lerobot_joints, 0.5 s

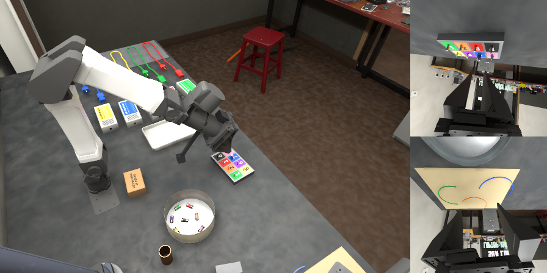R joints 1 -15 119 50 88 -12, 334 -301 122, 45 3 -89, -21 98 -7, 75. L joints 17 -3 131 3 91 1, 432 186 69, 72 -21 -67, 27 96 0, 24. Camera 109 -260 671, 34 61 -71, 87 -49 0
{"right_j1.pos": 0.6, "right_j2.pos": -15.3, "right_j3.pos": 119.0, "right_j4.pos": 49.6, "right_j5.pos": 88.3, "right_j6.pos": -11.9, "right_grip.pos": 100, "left_j1.pos": 17.4, "left_j2.pos": -3.0, "left_j3.pos": 131.3, "left_j4.pos": 3.4, "left_j5.pos": 91.1, "left_j6.pos": 1.2, "left_grip.pos": 31}

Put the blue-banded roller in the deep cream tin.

{"right_j1.pos": 0.6, "right_j2.pos": -15.3, "right_j3.pos": 119.0, "right_j4.pos": 49.6, "right_j5.pos": 88.3, "right_j6.pos": -11.9, "right_grip.pos": 100, "left_j1.pos": 17.9, "left_j2.pos": 4.6, "left_j3.pos": 131.3, "left_j4.pos": -3.8, "left_j5.pos": 91.6, "left_j6.pos": 1.5, "left_grip.pos": 32}
